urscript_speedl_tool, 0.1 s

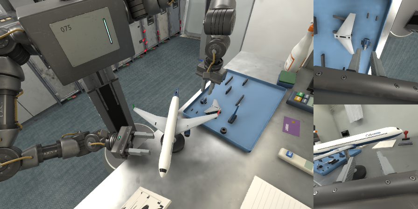R -83 493 288, 97 -10 -20, -20 0 -98, 53. L 168 497 545, -8 100 1, -73 -6 68, 24. Base. Camera 574, -8 72 69, 99 11 0

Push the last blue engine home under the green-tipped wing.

speedl(in_tool([0.000, 0.000, 0.000, 0.00, 0.00, 0.00]), a=5) # right
rq_move(133) # right
speedl(in_tool([-0.007, 0.004, 0.055, 0.00, 0.00, 0.00]), a=5) # left
rq_move(200) # left
set_base([0.000, 0.000, 0.00])
